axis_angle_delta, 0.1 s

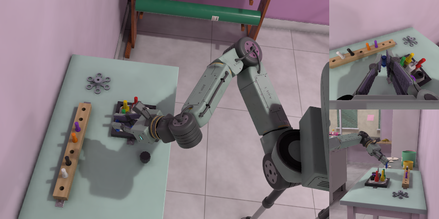R 729 -32 127, 78 -29 -55, -35 -94 -1, 11. Base. Camera 558 535 1054, 4 -57 -82, -98 -17 7

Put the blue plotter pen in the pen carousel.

position: -2.5 -4.0 -0.2; rotation: -0.03 0.12 -0.99 4.0; gripper: 0.7
base: 0.0 0.0 0.0
